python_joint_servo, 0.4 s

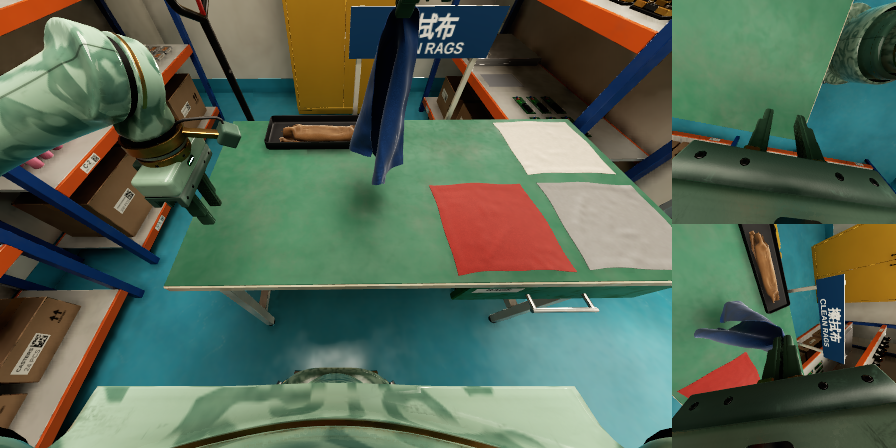R joints 118 24 -68 100 116 -130 26, 571 -88 1185, 67 0 -74, 74 0 67, 2. L joints 91 54 -69 125 140 -131 29, 420 222 952, -1 -1 -100, -100 -2 1, 30. Torso joints 242. Base. Head 0 56. Camera 179 0 1264, 56 0 -83, 0 -100 0
right.servo_j([2.064, 0.416, -1.190, 1.750, 2.017, -2.276, 0.458])
right.gripper.move(0.002)
left.servo_j([1.586, 0.935, -1.197, 2.185, 2.435, -2.278, 0.507])
left.gripper.move(0.030)
torso.move(0.242)
base.move(0.000, 0.000, 0.000)
head.move(0.000, 0.979)

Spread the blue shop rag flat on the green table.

right.gripper.move(0.000)
